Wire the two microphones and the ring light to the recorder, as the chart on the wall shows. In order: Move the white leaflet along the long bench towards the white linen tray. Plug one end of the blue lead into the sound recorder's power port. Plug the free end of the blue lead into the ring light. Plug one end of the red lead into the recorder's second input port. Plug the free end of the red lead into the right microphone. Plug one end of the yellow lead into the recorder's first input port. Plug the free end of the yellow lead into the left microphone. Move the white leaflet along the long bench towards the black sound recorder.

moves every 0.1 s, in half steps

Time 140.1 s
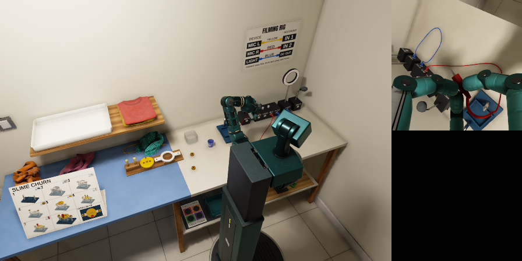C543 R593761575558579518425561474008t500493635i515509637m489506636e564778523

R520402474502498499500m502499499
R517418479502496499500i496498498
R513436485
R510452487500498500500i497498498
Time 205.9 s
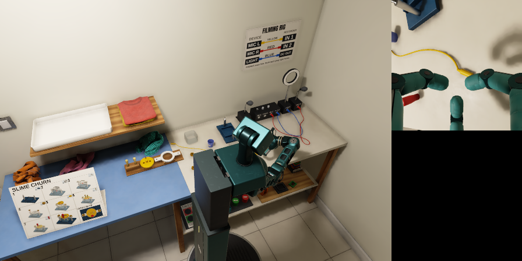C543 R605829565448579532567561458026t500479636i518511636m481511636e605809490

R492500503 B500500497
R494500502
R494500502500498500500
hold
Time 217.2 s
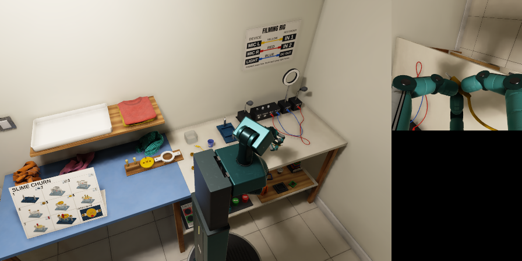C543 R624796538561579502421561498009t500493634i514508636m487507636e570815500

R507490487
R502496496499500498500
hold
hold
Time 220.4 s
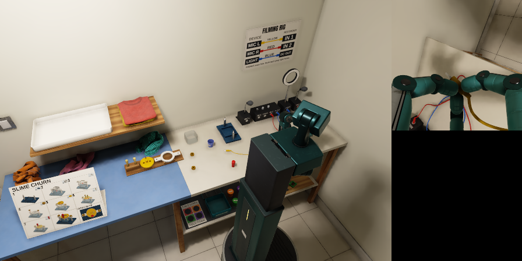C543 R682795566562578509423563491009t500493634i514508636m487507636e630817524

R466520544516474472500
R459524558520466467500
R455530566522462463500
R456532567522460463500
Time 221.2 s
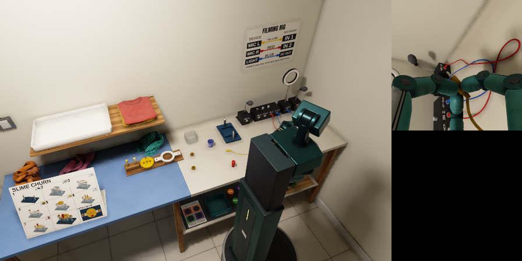C543 R663805594569531566471595485008t500493634i514508636m488507636e623835495

R452532565507448477500
R452538565501444482500
R454540561493444488500m503498498
R458540556487444493500
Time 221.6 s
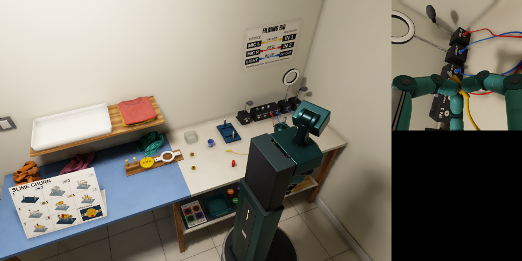C543 R653812607545522587490598480008t500493634i514508636m488507636e626836490

R466530547488452497500
R473522537489460499500
R475518533489466499500
R474518535486466498500
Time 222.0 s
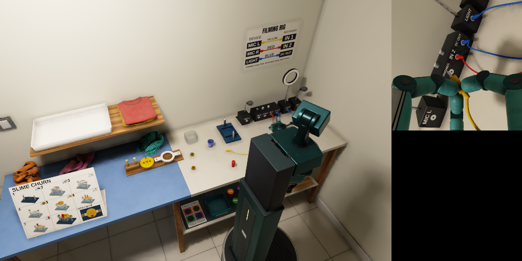C543 R643819618511531594503595468008t500493634i514508636m488507636e629835494

R467524546479462499500
R462534555470458498500
R458542560462460497500
R461544561456466496500
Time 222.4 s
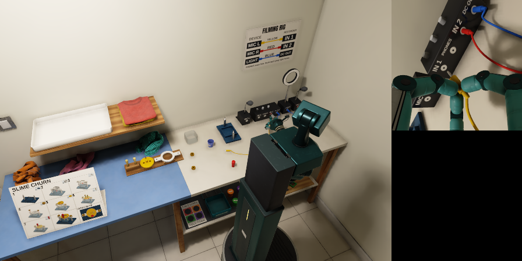C543 R635826627488547587514588455008t500493634i514508636m488507636e634828508

R465538553458476495500
R474528541462484494500
R479520529468488495500
R483512521475492494500
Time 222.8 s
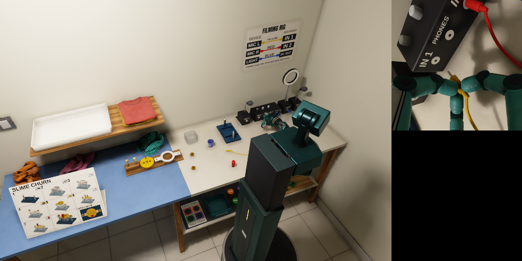C543 R628835637477571566527570434008t500493634i514508636m488507636e635815525

R487508513482494496500
R491504507488496497500
hold
hold
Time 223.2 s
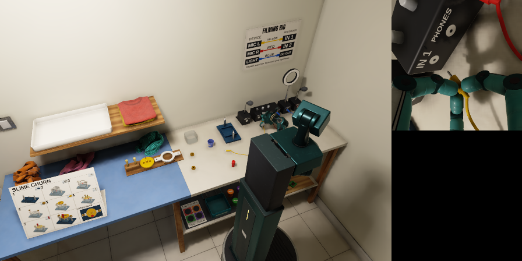C543 R625837639476580555531560427008t500493634i514508636m488507636e635810530

hold
R496498511511498504500
R493498521519498508500
R495500519519500508500
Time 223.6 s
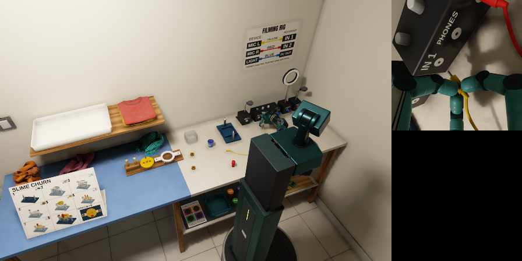C543 R624837642473575561530566431008t500493634i513508636m488507636e635810530

R497498512515500506500
R499500506
hold
hold
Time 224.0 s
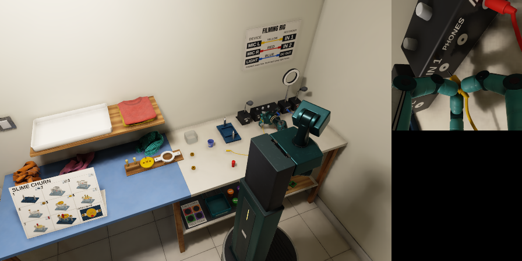C543 R624836644471570565528571436008t500493634i513508636m488507636e635810529

hold
R495500504500496500500
R495500507500494500500
R496498508
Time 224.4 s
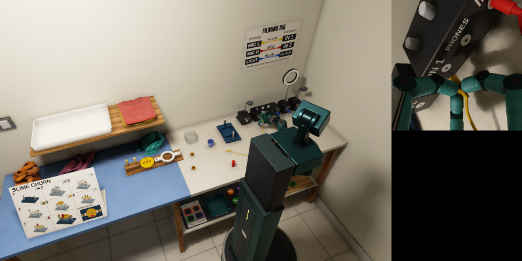C543 R623836645470570565530571437008t500493634i513508636m488507636e636808531

R498500507
R496500508
R496500508
R498500507
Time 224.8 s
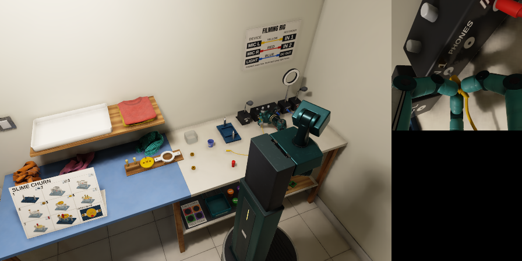C543 R622837647470570564530571437008t500493634i513508636m488507636e635806533

R498500507
R498498507
R498498507
hold
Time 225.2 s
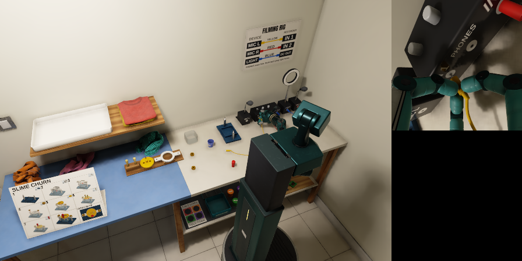C543 R622836648470570565530571437008t500493634i513508636m488507636e635804534

R498500504
hold
hold
hold
R498502501
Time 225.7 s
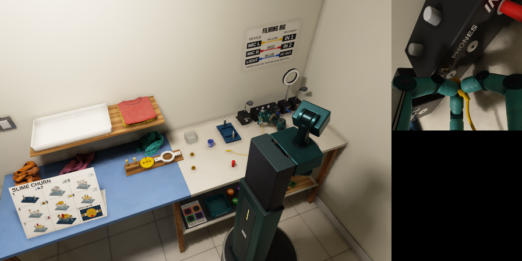C543 R622836648470570565530571437008t500493634i513508636m488507636e635804534

R498504504
hold
Ri497498498
Ri499499499m501499499
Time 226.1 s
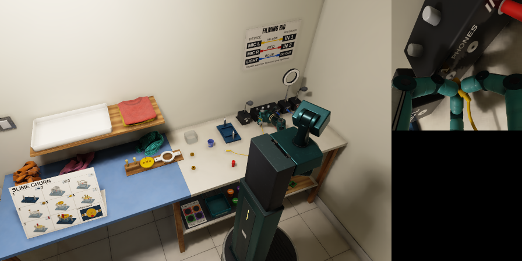C543 R622837648470570565530571437008t500493634i513508636m488507636e635803535

Ri501500500m499500500
Rt500498500i501501500m499501500
Rt500497500i502501500m498501500
Rt500496500i503502500m497502500
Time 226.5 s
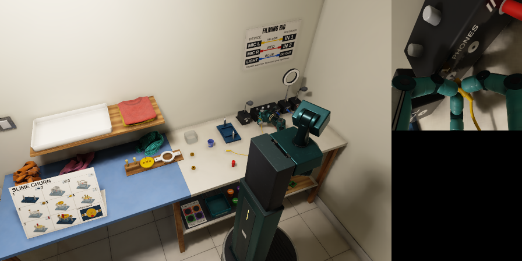C543 R621837649470570565530571437009t500492634i514508636m487508636e635803535

Rt500496501i502501500m498501500
Rt500496501i501500500
R500500500499500498500t500496501i498499500m501500500
hold
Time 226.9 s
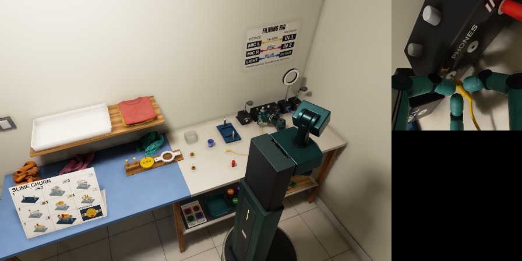C543 R622837648470570564530571437014t500489633i516509636m485509636e635803535

R500500500500500500500
R502502496501504502500t500498502
R504502489504510502500
R506502485505512503500t500497501
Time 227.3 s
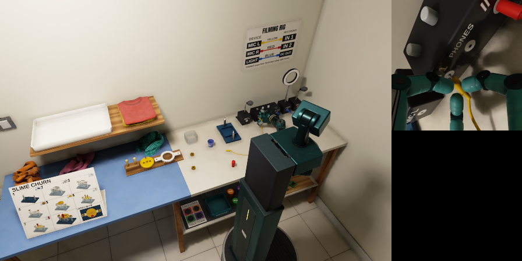C543 R622837648471570566529572437014t500487635i514508636m486508636e635807532

R506498485505510503500t500497501
R504498492504506502500i501500501
Rt500498501m499500501
hold
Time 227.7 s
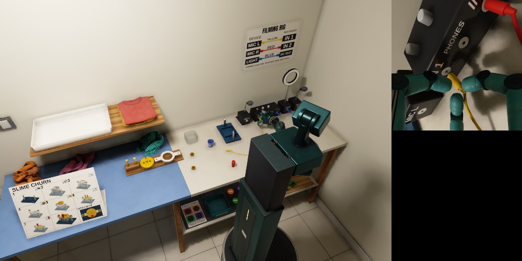C543 R623836645474567570523574437017t500484636i515508636m486508636e634811529

hold
R500506497504500502500
R502512496507500502500t500503500i497499500m503498500
R503510498506500501500t500505500i496497500m505497500
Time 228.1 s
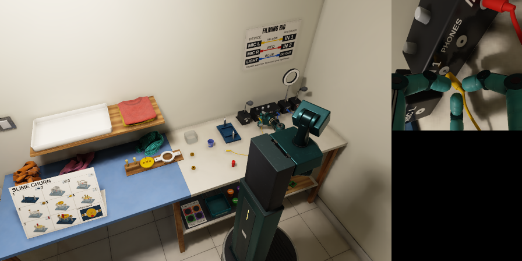C543 R623838645473565571522576439017t500483636i515508637m485508637e634812528

Rt500505500
Rt500504500i495497500m505497500
Rt500504500i495497500m505497499
Rt500504500i500500499m505497499
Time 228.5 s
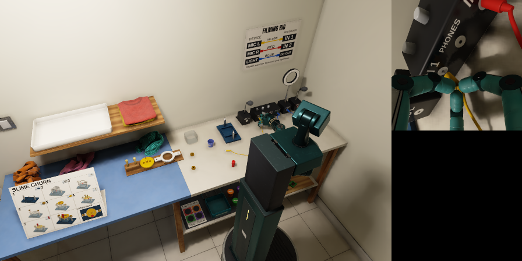C543 R623838645473564572523577440007t500488636i511506637m490506637e634812528

Rt500504500m503498499
Rt500505500m501499498
Rt500501498i494496496m505497496
Rt500502498i491495496m507496495
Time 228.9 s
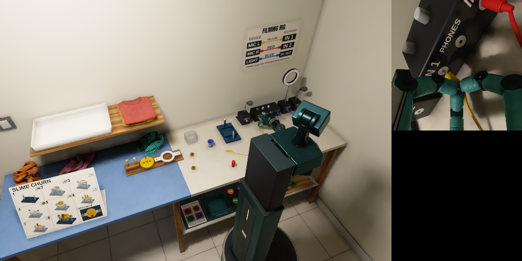C543 R623838645473564572523577440005t500493637i512507637m491505638e634812528

Rt500502497i490495495m508496495
Rm508495494
Rt500503498i490494493
Rt500501499i491495494
Ri492496495m507496495
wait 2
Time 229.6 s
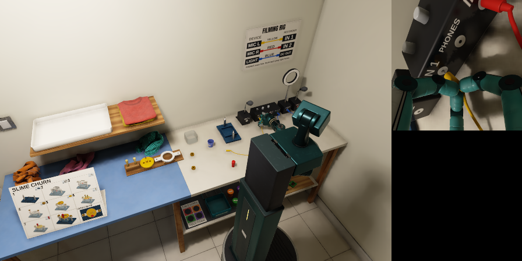C543 R623838645473564572523577440003t500494634i511506638m491505637e634812527

R498496501497500500500t500502499i491495493m508495494
R500500500500500500500i490494493m509495494
hold
hold
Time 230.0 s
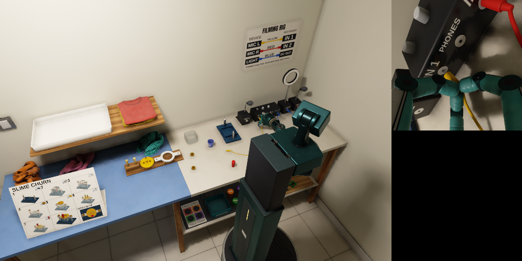C543 R623838645473564572523577440002t500494634i510506638m491505637e634812527

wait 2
R498500501t500501500i493496495m507496495
hold
Ri492495495m508496495
Rt500502499i491495494m509495494
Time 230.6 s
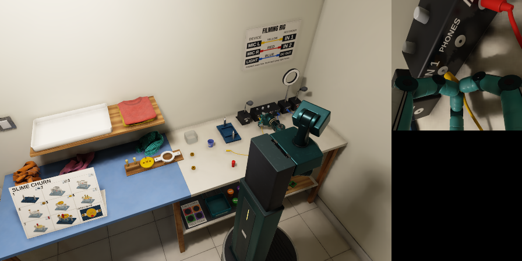C543 R623838645473564572523577440002t500494635i510506638m491505638e634812527

R498496504497500500500t500502498i490494493m510494493
R498494504494500499500t500503498i489493492m511494492
R497492505494500499500t500504497i488493491m512493491
R498492507496500498500t500505497i487492490m513492490
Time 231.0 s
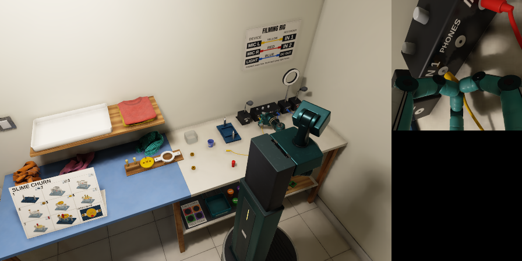C543 R623838645474566570523575438002t500495634i510506638m491505638e634811528

R496494508
R495496509
R495498509
R494498512
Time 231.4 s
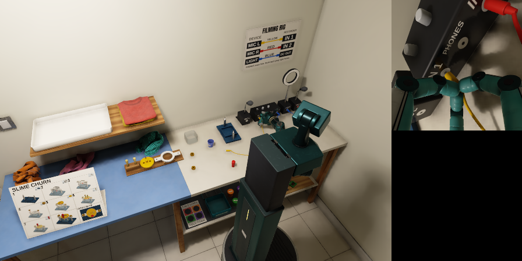C543 R623837646474567569523574437001t500495635i510506638m491505638e634810530

R492498516
R491498517
R490498520
R490498520
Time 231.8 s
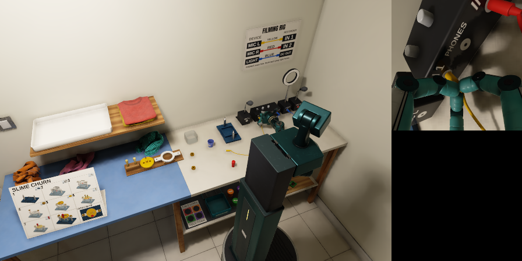C543 R622837647474567569523574437001t500495634i510506638m491505637e634808531

hold
hold
hold
R495500507t500503498i488493491m512493492
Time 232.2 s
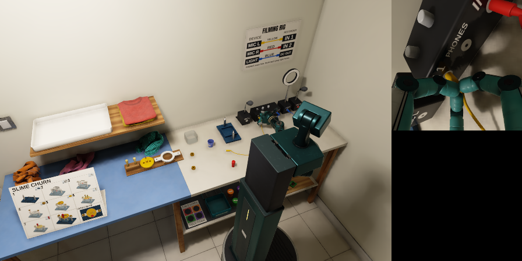C543 R622837647474567569523574437002t500495634i510506638m490506637e633808532

R498498501t500496500i495497495m505497495
R499498498504500502500t500489502i503502498m497502498
R499496498507500502500t500487502i506503499m494504499
R501490494507500502500t500489503i507504499m493504500
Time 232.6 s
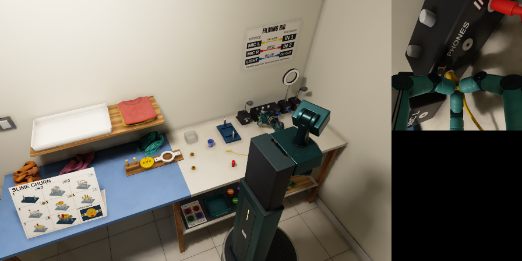C543 R622837647474566571523575438007t500489635i511506636m490506636e633810530

R503488490505500503500t500495501i505503500m493504501
R504484489i502501500m497502500
R506478488m499500500
R506464482
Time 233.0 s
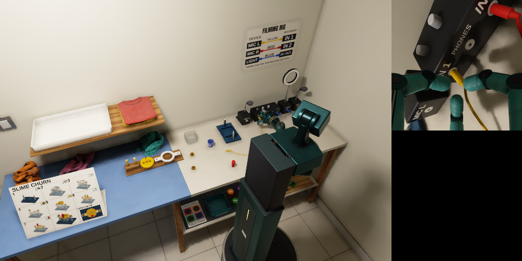C543 R623833645473563573522578441021t500481637i516509636m483510636e634813527

R508458478
R506472485
hold
R500500500
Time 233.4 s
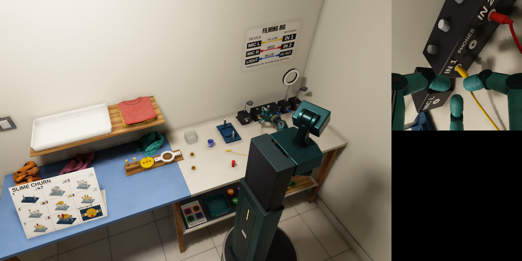C543 R624827642473563573522578441021t500481637i516509636m483510636e634815525

hold
R500498500501500502500t500498500i501501500m499501500
R503492498503502513500
R508486494502504529500
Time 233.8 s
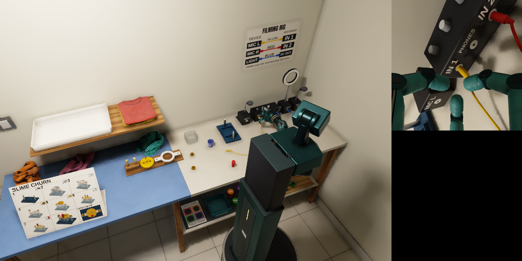C543 R624826642471561573518579441023t500480637i517510636m483510636e635815525

R509478493505506545500
R509474493506510559500
R506474495504514563500
R502476496502516564500
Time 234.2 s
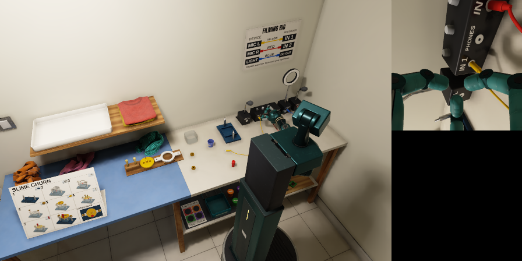C543 R626821641455544578481580443024t500479637i517510636m482510636e636818522

R497478500501518563500
R494482502498518562500
R490480503499518564500
R487482503501520563500
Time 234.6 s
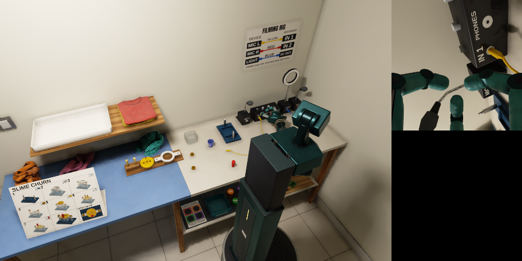C543 R625815641450520584438559449024t500479637i517510636m482510636e633821519

R487480503504520560500
R487474500507520558500
R486468495512522567500
R485462491515524577500
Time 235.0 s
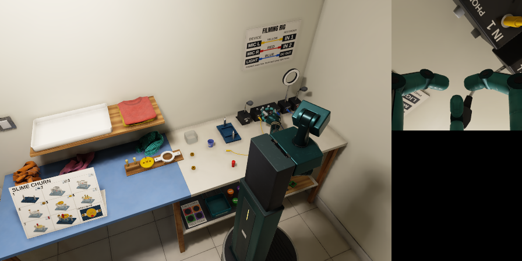C543 R622809641460493591410524463024t500479637i517510636m482510636e627823516

R486466485514524583500
R488476481511524585500
R491490479505522585500
R491502479501520586500
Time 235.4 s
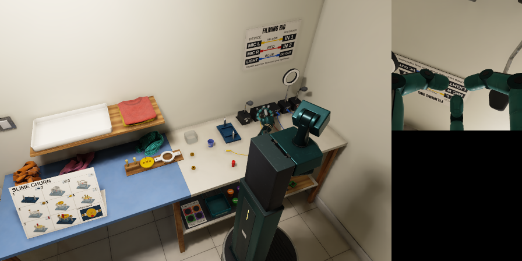C543 R620803638490469595409465479024t500479637i517510636m482510636e619824515

R488516479497520586500
R484526477492520587500
R480532475489518587500
R478536472487518584500
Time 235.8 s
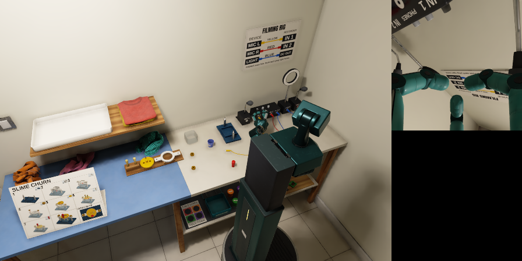C543 R618809632524478595449414493024t500479637i517510636m482510636e612823515

R477536470484518584500
R474534467483518585500
R469532461480520584500
R463530456477520584500
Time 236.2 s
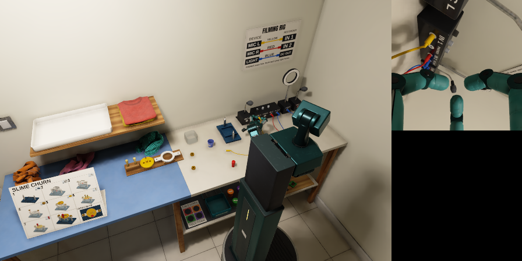C543 R612818624541513590511401509024t500479637i517510636m482510636e609821517

R455524452473520582500
R449522448469520580500
R442518446464518581500
R437518442460516579500
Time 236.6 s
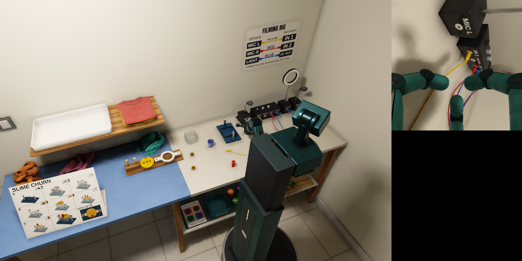C543 R602823614535551578562425521024t500479637i517510636m482510636e609817521

R429516439456516577500
R424516435452516575500
R424514432448514573500
R426512428447512572500
